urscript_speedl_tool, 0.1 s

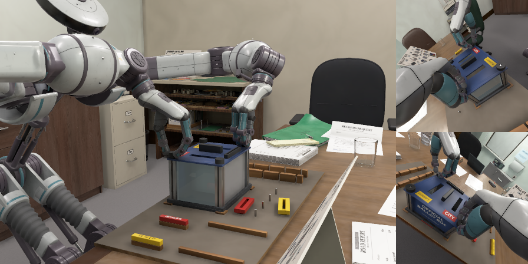R -74 307 1195, -1 100 2, 94 1 -34, 15, tips 20 40 153, 33 76 154, 9 75 155. L 137 308 1304, 1 100 0, 52 0 85, 15, tips 23 -39 153, 33 -75 155, 8 -75 155. Base. Camera 1223, 0 21 98, 100 1 0

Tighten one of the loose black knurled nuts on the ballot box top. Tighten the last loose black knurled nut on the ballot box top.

speedl(in_tool([0.008, -0.005, 0.007, 0.00, -0.03, 1.88]), a=5) # right
rq_move(254) # right
set_thumb([0.000, 0.000, 0.000]) # right
set_index([0.000, 0.000, 0.000]) # right
set_middle([0.000, 0.000, 0.000]) # right
speedl(in_tool([-0.004, 0.001, -0.004, 0.00, -0.02, 1.85]), a=5) # left
rq_move(254) # left
set_thumb([0.000, 0.000, 0.000]) # left
set_index([0.000, 0.000, 0.000]) # left
set_middle([0.000, 0.000, 0.000]) # left
set_base([0.000, 0.000, 0.00])
